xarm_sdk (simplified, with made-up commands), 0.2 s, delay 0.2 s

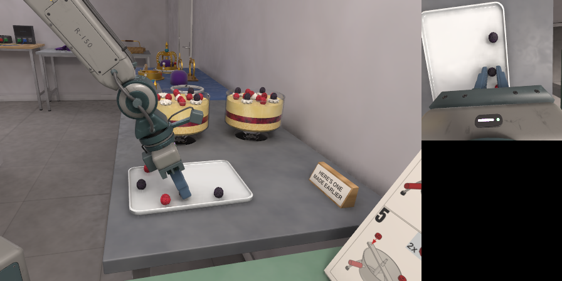R 416 -310 27, 26 -29 -92, -74 -67 0, 19. Base. Camera -53 -604 360, 83 42 -37, 46 -89 4
arm.set_servo_cartesian([416.2, -309.8, 27.5, 180.0, -23.1, -47.7])
arm.set_gripper_position(150)
base.move(0.0, 0.0, 0.0)

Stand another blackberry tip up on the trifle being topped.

arm.set_servo_cartesian([463.1, -267.3, 91.8, 180.0, -23.2, -46.2])
arm.set_gripper_position(143)
